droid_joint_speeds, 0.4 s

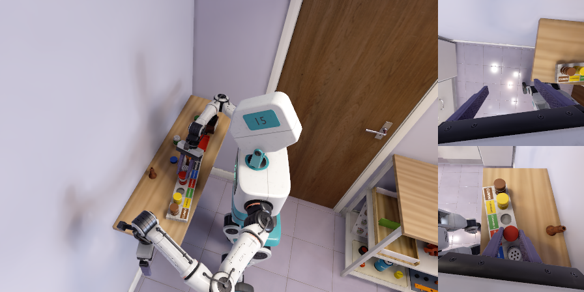R joints 78 54 -72 128 -94 74 8, 398 -99 99, 19 41 -89, 91 -41 0, 42. L joints 117 62 -93 92 104 -111 33, 441 370 235, 0 0 -100, 0 -100 0, 128. Torso joints 385. Base. Camera 258 752 1335, -2 -65 -76, -99 -7 9

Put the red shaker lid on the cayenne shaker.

[-0.03, 0.01, -0.02, 0.01, -0.03, -0.02, 0.00, 0.73, 0.00, 0.00, 0.00, 0.00, 0.00, 0.00, 0.00, 0.00, 0.000, 0.000, 0.000, 0.000]
